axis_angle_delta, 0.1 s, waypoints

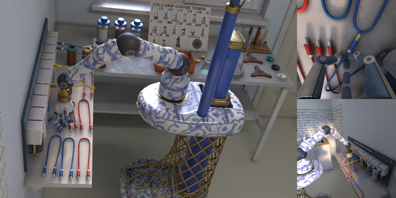R 583 102 16, 5 -2 -100, 94 -32 6, 11, tips 0 -14 146, 11 7 146, -12 7 146. Base. Camera 508 1518 1253, -17 -79 -59, -98 11 14

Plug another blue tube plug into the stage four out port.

position: 0.0 0.0 0.0; gripper: 0.6; thumb: 0.0 0.3 0.0; index: -0.3 -0.2 0.0; middle: 0.3 -0.2 0.0
base: 0.0 0.0 0.0
